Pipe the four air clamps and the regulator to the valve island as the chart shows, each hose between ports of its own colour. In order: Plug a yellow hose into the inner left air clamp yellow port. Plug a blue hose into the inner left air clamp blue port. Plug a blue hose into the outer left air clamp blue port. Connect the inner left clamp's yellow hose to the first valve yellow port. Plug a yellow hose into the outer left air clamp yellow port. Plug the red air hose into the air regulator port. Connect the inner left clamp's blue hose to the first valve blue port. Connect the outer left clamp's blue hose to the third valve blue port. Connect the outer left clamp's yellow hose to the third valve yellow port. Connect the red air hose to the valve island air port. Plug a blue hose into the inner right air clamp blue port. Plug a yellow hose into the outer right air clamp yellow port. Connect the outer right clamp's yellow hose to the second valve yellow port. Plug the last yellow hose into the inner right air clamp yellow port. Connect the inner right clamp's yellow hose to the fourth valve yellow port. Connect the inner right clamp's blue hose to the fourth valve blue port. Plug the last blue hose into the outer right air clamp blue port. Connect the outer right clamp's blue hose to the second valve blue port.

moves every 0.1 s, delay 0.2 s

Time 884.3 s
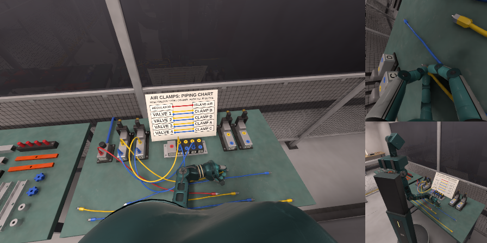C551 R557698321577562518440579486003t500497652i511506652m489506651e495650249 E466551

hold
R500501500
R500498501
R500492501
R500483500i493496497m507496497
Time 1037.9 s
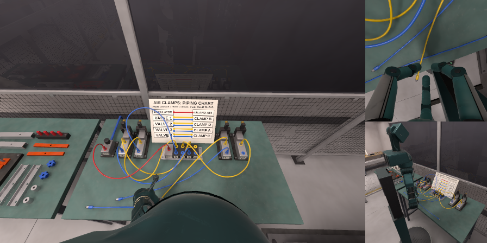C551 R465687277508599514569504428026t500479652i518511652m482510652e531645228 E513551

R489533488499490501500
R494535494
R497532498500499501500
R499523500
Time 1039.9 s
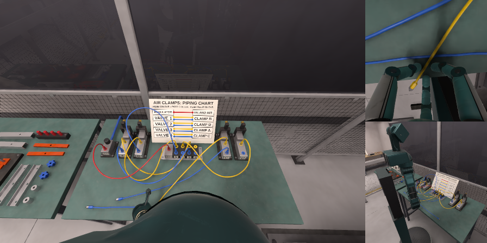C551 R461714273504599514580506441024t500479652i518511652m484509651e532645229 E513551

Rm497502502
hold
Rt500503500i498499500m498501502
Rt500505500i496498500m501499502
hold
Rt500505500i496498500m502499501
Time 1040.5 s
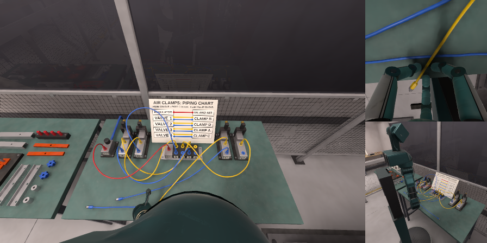C551 R461714273503599514581506441022t500480652i518510652m484509651e532644229 E513551

Rt500505500i496498500m502499501
Rt500505500i496498500m502499501
Rt500505500i496498500
Rt500505500i496498500m502499502
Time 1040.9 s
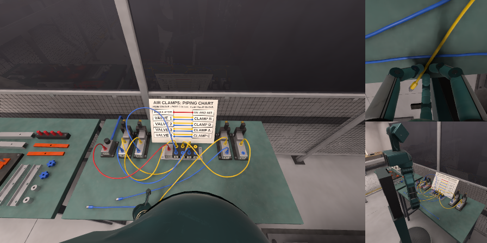C551 R461714273503599514581506441011t500487653i513507652m489507651e532644229 E513551

Rt500506499i495497499m502499501
Rt500507499i494497499m503498501
Rt500503498i494496499m502499500
Ri493496499m499500500
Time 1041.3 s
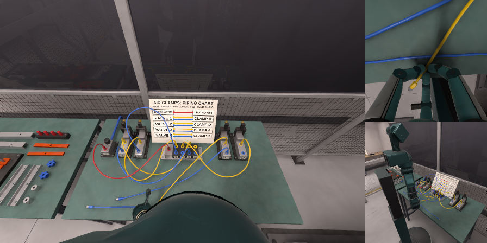C551 R460714274503599515581506441008t500489654i512507654m489506652e532644230 E513551

Rt500508497i493496496m504497498
Rt500514494i486492491m512493494
Rt500519491i480489486m518489489
Rt500519489i479488485m519489487
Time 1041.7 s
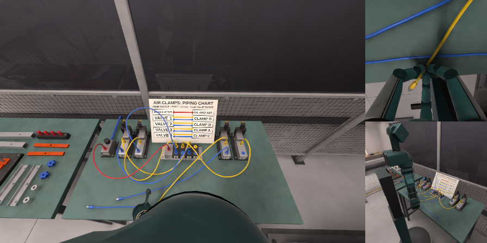C551 R461714273503599515581506441006t500490654i510506654m490506652e532644229 E513551

hold
hold
Rt500518490m519489488
hold
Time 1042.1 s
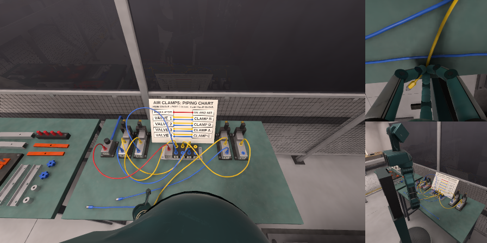C551 R461714274503599515581506441003t500491653i508505653m490506652e532644229 E513551

hold
R501500500
R501497500
R501491500
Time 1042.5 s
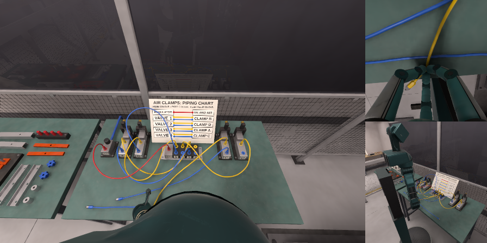C551 R461714274503599515581506441003t500491653i508505653m490505652e532644229 E513551

R500486501500501499500
R498487505500504500500t500513493i486492491m513492492
R497490510500507500500t500509496i491495495m509495496
R495494516500512500500m509495495
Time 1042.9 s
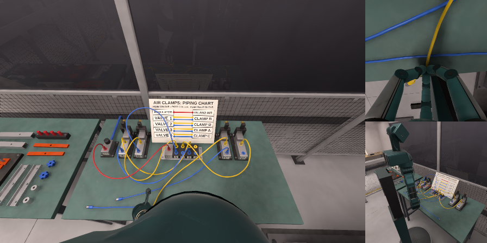C551 R461710274504599514580505440003t500491653i508505652m491505652e532644229 E513551

R493497521500516500500
R492499523500518500500t500510495
R493500524500518499500
R493500524500518499500
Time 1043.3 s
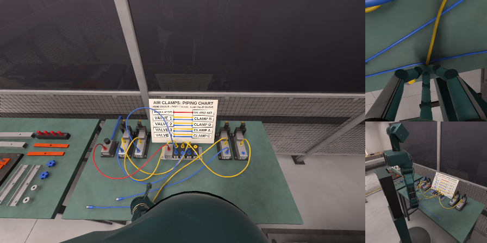C551 R459708281506599513567506426004t500491654i508505653m490506653e524647231 E513551

R493500523500517500500
R495502519501514500500t500511495i490494494m510494494
R496505514501511500500t500510495m509495495
R498509507500506500500
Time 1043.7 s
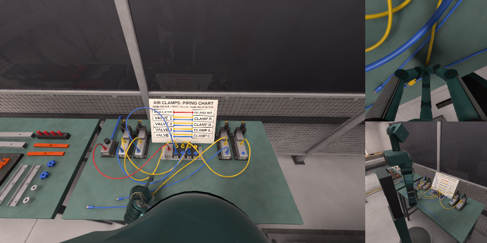C551 R456708291510599510545505411004t500491654i508505653m490506653e514650235 E513551

R500511502
R500510500
R500507500
hold
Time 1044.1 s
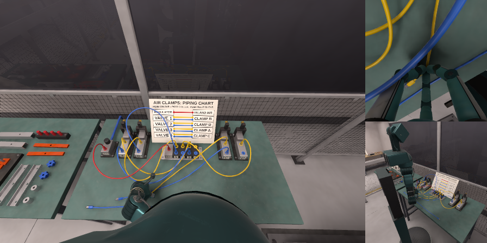C551 R455712294511599510538505408004t500491654i508505653m490506653e511650237 E513551

hold
hold
Rt500508495i492495495m508496495
Rt500500498i499500498m501499498
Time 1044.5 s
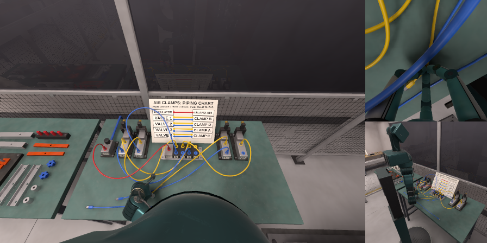C551 R455713294511599510539505408004t500491654i508505653m490506653e511650237 E513551

Rt500491498i507504499m494503499
Rt500488500i510505500m491505501
Rt500489500i510506501m491505501
Rt500494500i506503501m495503501
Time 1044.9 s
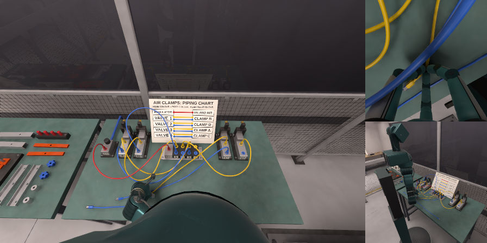C551 R455713294510599510539505408010t500487652i511506652m488507651e511650237 E513551

Rt500499500
hold
hold
hold
